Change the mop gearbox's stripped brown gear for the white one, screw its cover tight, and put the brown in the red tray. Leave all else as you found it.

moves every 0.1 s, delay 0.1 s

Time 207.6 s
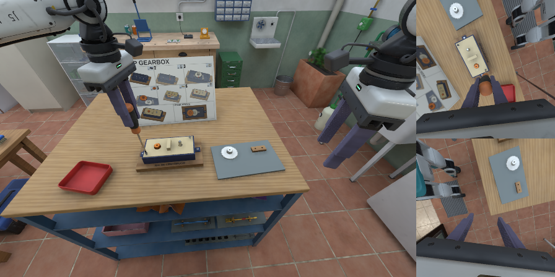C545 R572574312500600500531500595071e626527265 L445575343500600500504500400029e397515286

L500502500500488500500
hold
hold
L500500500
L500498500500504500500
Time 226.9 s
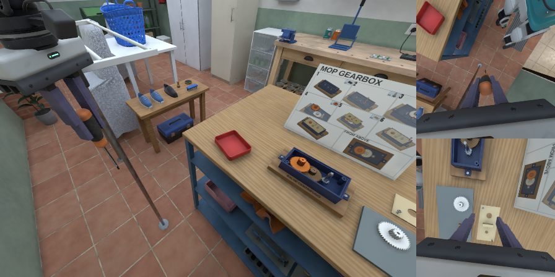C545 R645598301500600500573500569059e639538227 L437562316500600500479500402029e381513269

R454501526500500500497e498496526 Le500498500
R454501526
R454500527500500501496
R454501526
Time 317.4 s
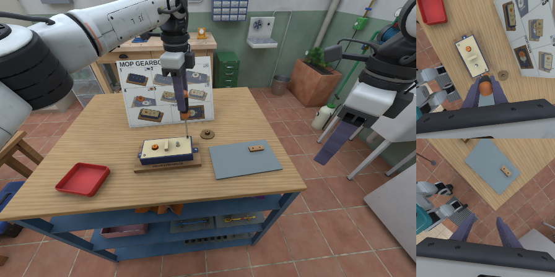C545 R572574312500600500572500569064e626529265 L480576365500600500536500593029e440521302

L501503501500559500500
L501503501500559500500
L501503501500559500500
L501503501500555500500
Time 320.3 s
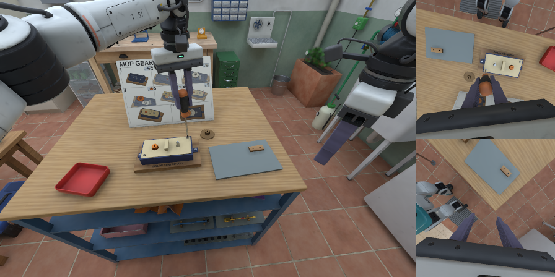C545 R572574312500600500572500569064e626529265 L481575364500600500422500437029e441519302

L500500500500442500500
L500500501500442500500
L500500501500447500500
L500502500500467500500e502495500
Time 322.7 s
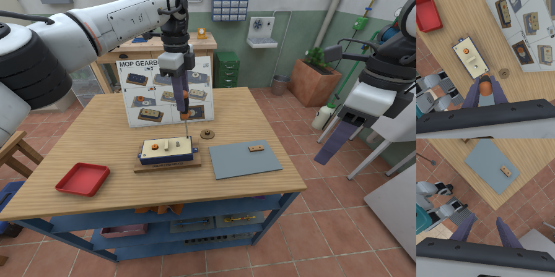C545 R572574312500600500572500569064e626529265 L480576365500600500536500593029e440521302

L501503501500559500500
L501503500500559500500
L501503501500554500500
L500503501499534500500
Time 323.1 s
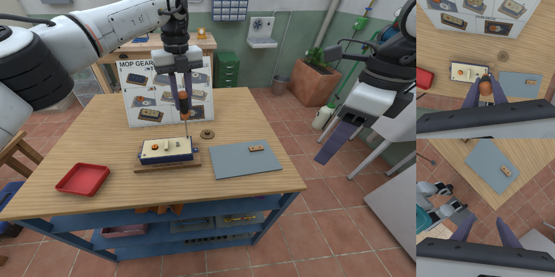C545 R572574312500600500572500569064e626529265 L481577365500600501598500520029e441522303

hold
L500502500
hold
hold
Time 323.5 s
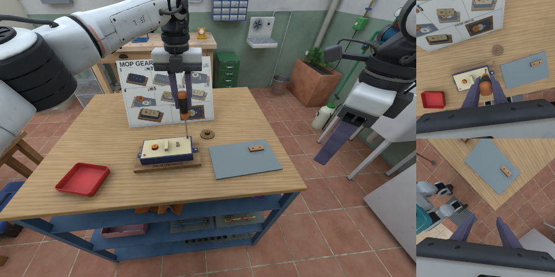C545 R572574312500600500572500569064e626529265 L481577365500600500600500501029e441522302

L500500500
L500498500500497499500
L500498500500476499500
L500498500500453500500
L500499499500444500500
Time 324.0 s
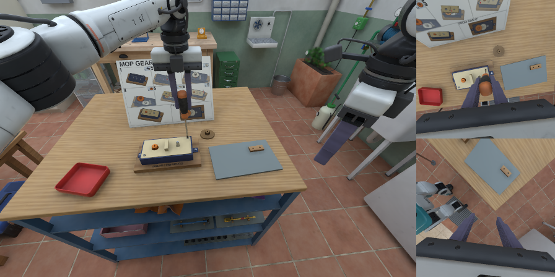C545 R572574312500600500572500569064e626529265 L481576365500600500596500527029e441522302

L499500499500443500500
L499500500500442499500
L499500500500442499500
L500500499500442500500
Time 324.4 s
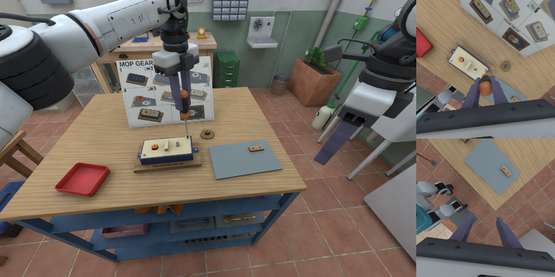C545 R572574312500600500572500569064e626529265 L480576365500600500541500591029e440521302

L500500499500442500500
L500500499500442500500e499495499
L500500499500442500500
L501499500500442500500
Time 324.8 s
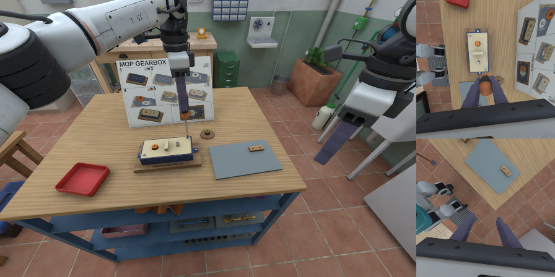C545 R572574312500600500572500569064e626529265 L480576364500600500454500589029e440520302

L501499500500443500500
L500500500500443500500
L501500500500442500500
L501499500500442500500
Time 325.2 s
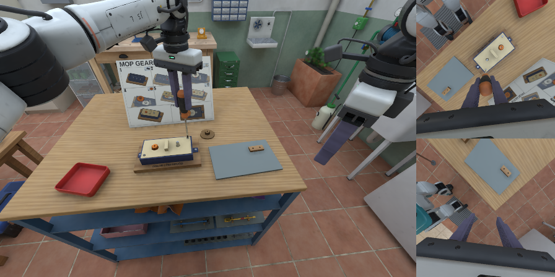C545 R572574312500600500572500569064e626529265 L480576364500600500402500522029e440519302

L501500500500442500500
L500500500500442500500
L500500500500442500500
L501500500500442500500
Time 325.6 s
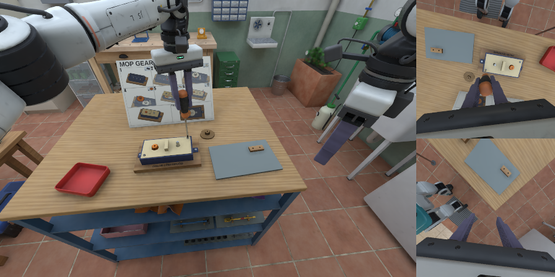C545 R572574312500600500572500569064e626529265 L481576364500600500422500437029e440519302

L501500500500442500500
L500500501500442500500
L500500501500446500500
L500502501500467500500
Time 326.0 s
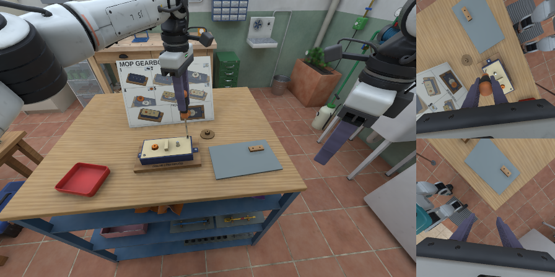C545 R572574312500600500572500569064e626529265 L481576364500600500499500400029e441518301

L500503500500493500500
L500503500500523500500
L500504500500547500500
L500503500500557500500
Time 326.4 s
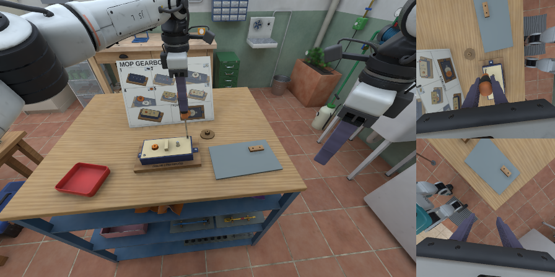C545 R572574312500600500572500569064e626529265 L481577365500600500492500400029e441519302

L500503499500559500500
L500503500500559500500
L499503500500559500500
L499503500500559499500
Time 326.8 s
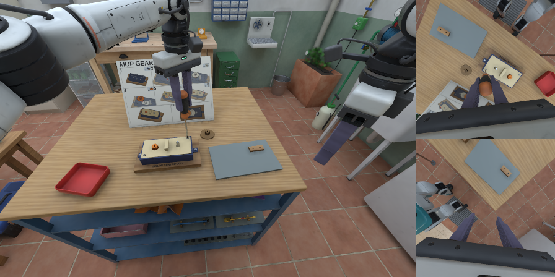C545 R572574312500600500572500569064e626529265 L481577364500600500418500443029e440520302

L499503500500558499500
L500503500500558500500
L500503501500559500500
L500503501500559500500
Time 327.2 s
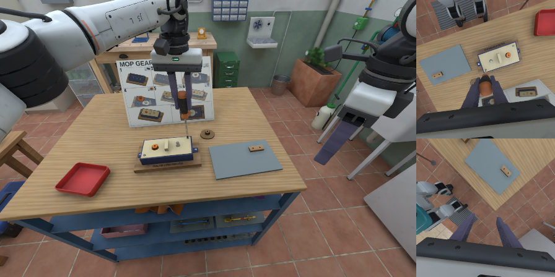C545 R572574312500600500572500569064e626529265 L481577364499600500404499527029e440520302

L499503501500559499500
L499503501500559499500
L500503501500559500500
L501503501500559500500
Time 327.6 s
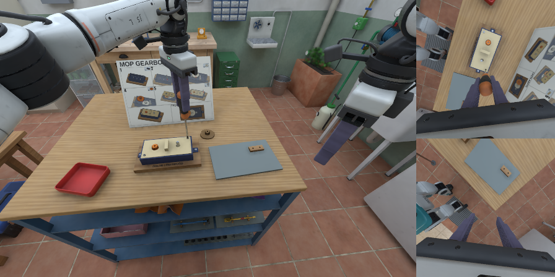C545 R572574312500600500572500569064e626529265 L480577364500600500450500587029e439521302

L500503501499559500500
L500503501499559500500
L500503501500559500500
L500503501500559499500
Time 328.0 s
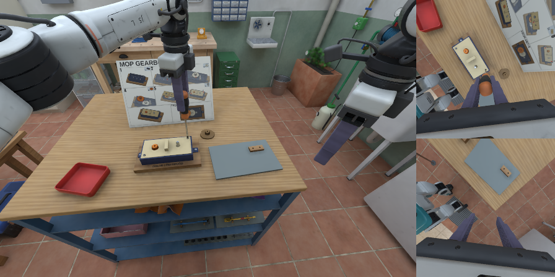C545 R572574312500600500572500569064e626529265 L480577365500600500546500589029e440522302

L500503501500559500500
L501503501500559500500
L501503501500555500500
L501503501500534500500
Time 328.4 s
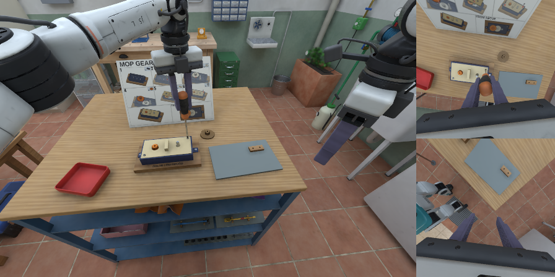C545 R572574312500600500572500569064e626529265 L480577365500600500595500530029e440522303

L501502500500512500500
hold
hold
L500500501
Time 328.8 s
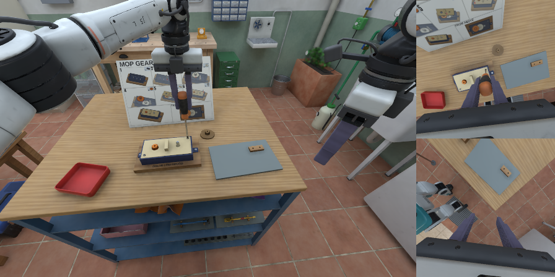C545 R572574312500600500572500569064e626529265 L481577365499600500600501501029e441523303

L500498501500496499500
L500498500500476500500
L500498500500454500500
L499499499500444500500e498495499
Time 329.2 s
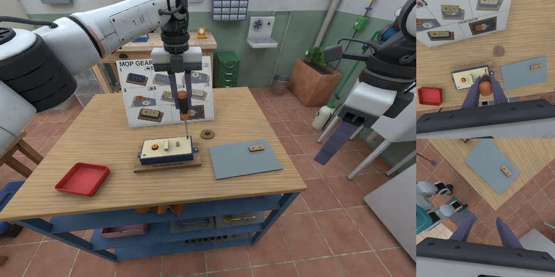C545 R572574312500600500572500569064e626529265 L481576365500600500596500526029e441522302

L499500499500442499500
L499500500500442499500
L500500499500442500500
L500499499500442500500
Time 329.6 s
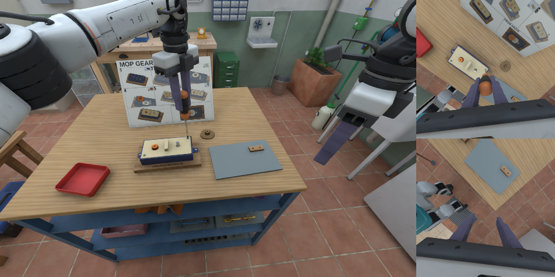C545 R572574312500600500572500569064e626529265 L480577365500600500540500591029e440521302

L500499499500443500500
L500500500500442499500
L500500500500442500500
L500500499500442500500
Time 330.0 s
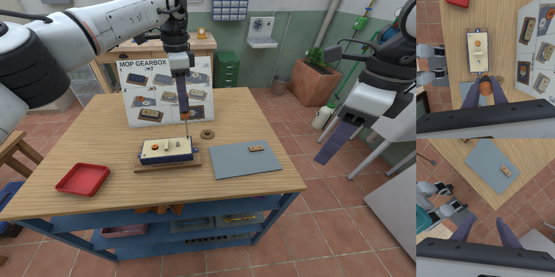C545 R572574312500600500572500569064e626529265 L480576364500600500455500589029e440520302

L501500499500442500500
L501500500500442500500
L501499500500442500500
L501499500500443500500
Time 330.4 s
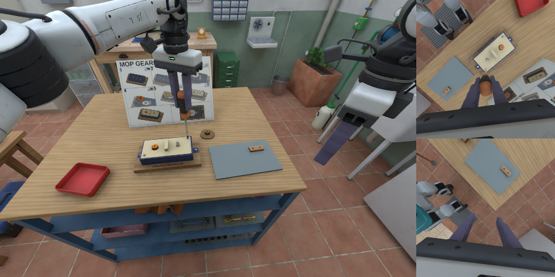C545 R572574312500600500572500569064e626529265 L481577364500600500402500521029e440520302

L500500500500443500500
L501500500500442500500
L501500500500442500500
L500500501500442500500
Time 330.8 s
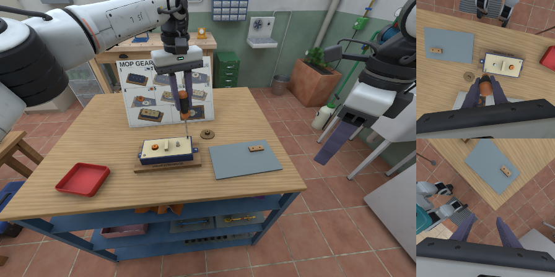C545 R572574312500600500572500569064e626529265 L481576364500600500422500438029e440519302

L500500501500442500500
L500500501500442500500e503495499
L500500500500446500500
L501502500500467500500
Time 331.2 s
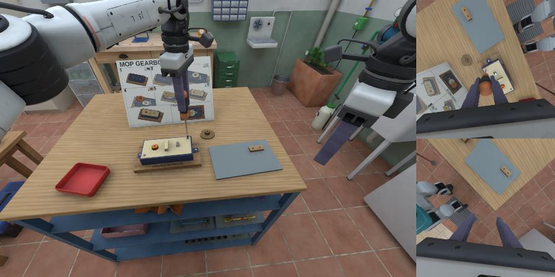C545 R572574312500600500572500569064e626529265 L481577365500600500499500400029e441518301

L500504500500493500500
L500504500500522500500
L500504500500546500500
L500503500500556500500
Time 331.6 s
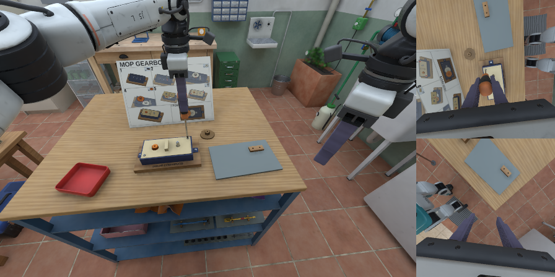C545 R572574312500600500572500569064e626529265 L481577364500600500493500400029e441518302

L500503500500557500500
L500503500500557500500
L499503500500558499500
L499503500500558499500
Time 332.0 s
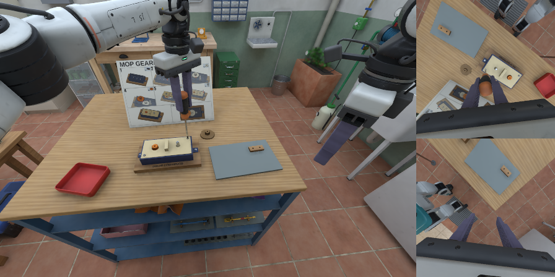C545 R572574312500600500572500569064e626529265 L481577364499600500427500432029e440519302

L500503500500558500500
L500503500500558500500
L499503501500558500500
L499503501499557499500
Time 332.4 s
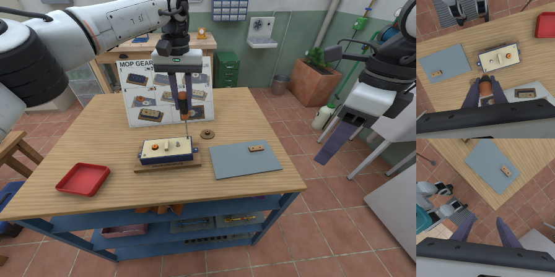C545 R572574312500600500572500569064e626529265 L480577364499600500403499523029e439520302

L499503501499557499500
L500503501500558500500
L500503500500558500500
L500503501500558500500
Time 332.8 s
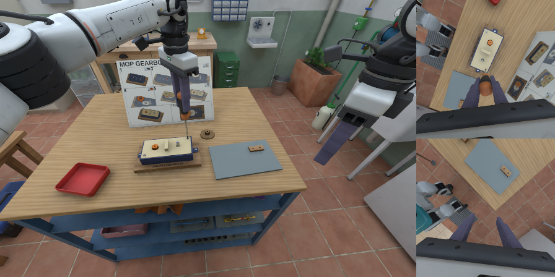C545 R572574312500600500572500569064e626529265 L480577364500600500454500589029e439521302

L500503501500558499500
L500503501499557499500
L501503501500554500500
L501503500500534500500
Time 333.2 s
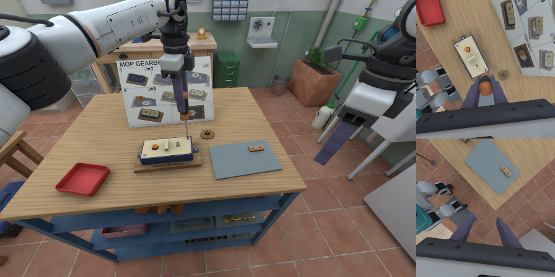C545 R572574312500600500572500569064e626529265 L480577365500600500538500593029e440522302

hold
hold
hold
L500504501500512500500
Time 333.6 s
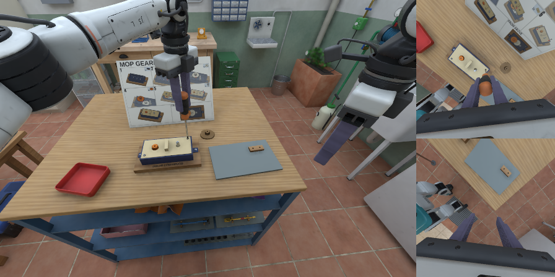C545 R572574312500600500572500569064e626529265 L480577365500600500554500584029e440522303

L500504501499521500500
L500504501499515500500
L500504500500507500500
hold
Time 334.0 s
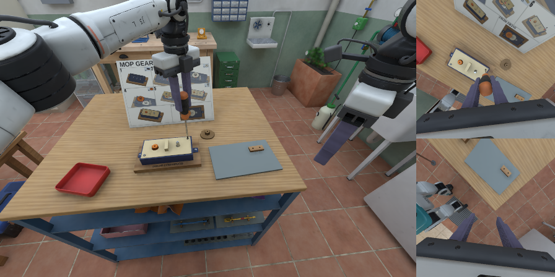C545 R572574312500600500572500569064e626529265 L480577365500600500568500573029e440522303

hold
L500504500500510500500
L500504500500517500500
L500504501500514500500
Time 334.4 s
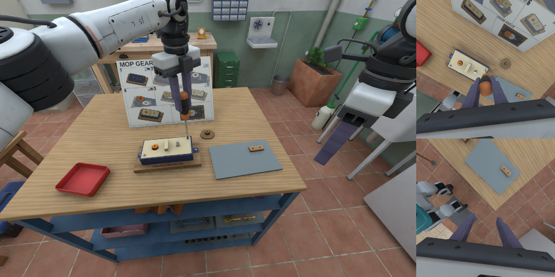C545 R572574312500600500572500569064e626529265 L480577365500600501574500567029e440522303

hold
hold
L500504500500498500500
L500503500500494500500
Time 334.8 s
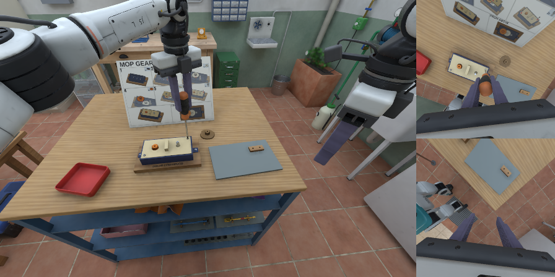C545 R572574312500600500572500569064e626529265 L480577365500600500578500563029e440522303

L500498500499495500500
R497500501500499501500 L500490501
R481500501501494509500 L500477500
R464500501503489517500 L501468497501501499500
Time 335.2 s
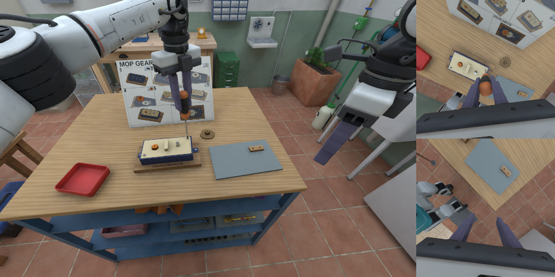C545 R570574313498600500571502571064e626530265 L480574365500600499574501567029e443520302

R455500502505487521500 L503473486501507496500
R450499503507486522500 L505483474500514493500
R451498503508486522500 L507496465500518490500
R454497502508487521500 L509505459500521488500e449509493
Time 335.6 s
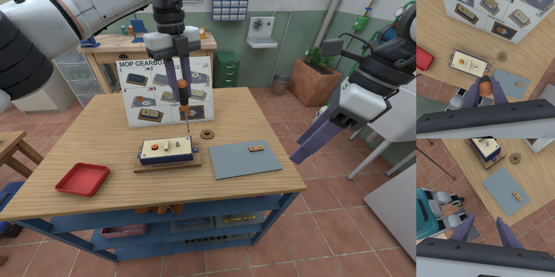C545 R550574314467594505552514584064e627535264 L482564357507600501583494555029e428517300

R454497503509487522500 L511510455501523487500e451514491
R452496503511487523500 L511512452502524486500e453520489
R451496503512488523500 L511513451503525486500e457522487
R451496502513489523500 L511512451504525486500
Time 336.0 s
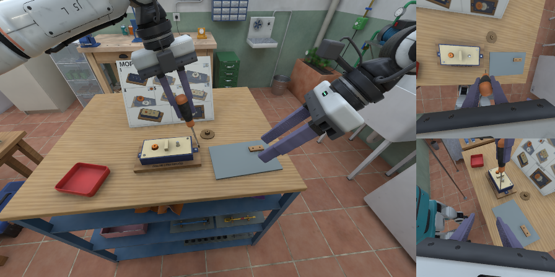C545 R529572315437577508529514595064e627542264 L487569337527596499594474523029e408525295

R453495502514490522500e497521501 L511510455505522486500
R457495502514492520500e496520502 L510509461505519488500
R471497502510495514500e496515502 L506506474504513492500
R489499501 L502503489
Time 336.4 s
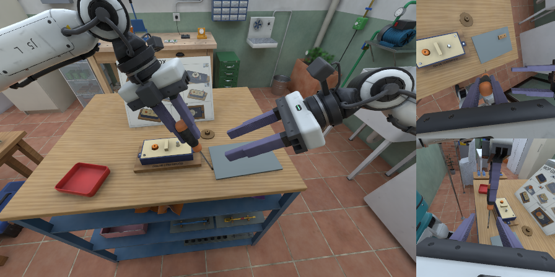C545 R511571316417555510514503599064e626549265 L491573321542591497591458494029e398531291

hold
hold
hold
hold
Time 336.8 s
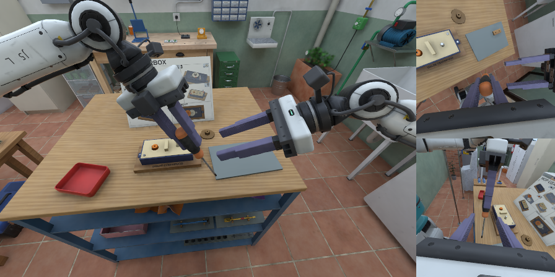C545 R508570316414550511512500599064e626551265 L492573318544590496589456489029e396533290

R499500500
R498501500
hold
hold
R489506501
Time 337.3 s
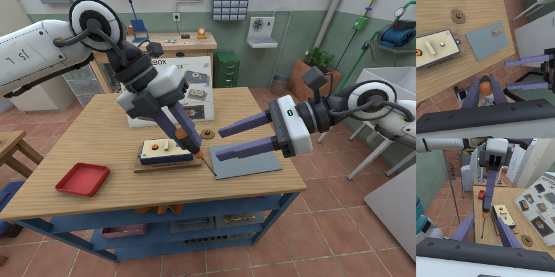C545 R508571316414550510512500599064e625551265 L492573318544590496589456489029e396533290

R478513502
R473516503
R473516504
R477513503
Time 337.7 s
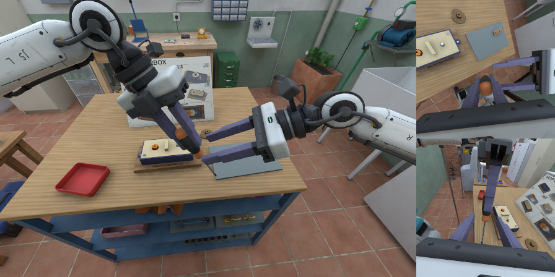C545 R497577317414550510512500599064e619554272 L492573318544590496589456489029e396533290

R482510502
R490506501
hold
hold
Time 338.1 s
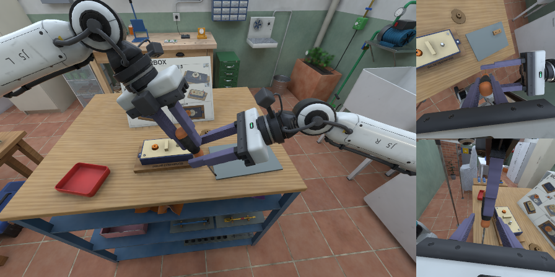C545 R492580318414550510512500599064e616556276 L492573318544590496589456489029e396533290

R500500500500500501460
R500500500500500501460
R500500501500500500460
R500499500
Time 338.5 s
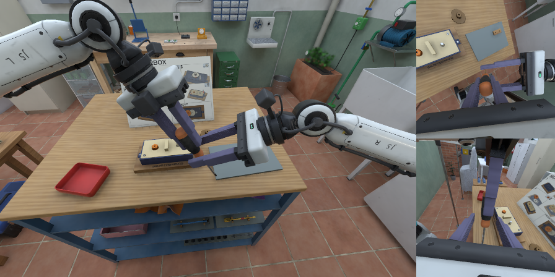C545 R492580318414550510512500599061e616556275 L492573318544590496589456489029e396533290

R500500500500500500460
R500500500500500500471
hold
hold
hold
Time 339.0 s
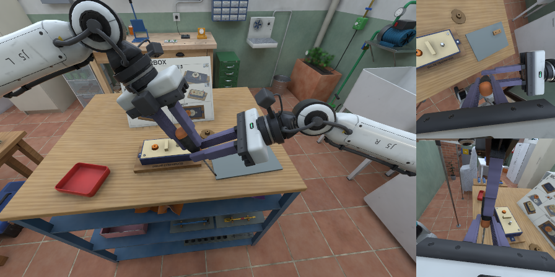C545 R492580318414550510512500599028e615556275 L492573318544590496589456489029e396533290

hold
hold
hold
L500500500500500500535
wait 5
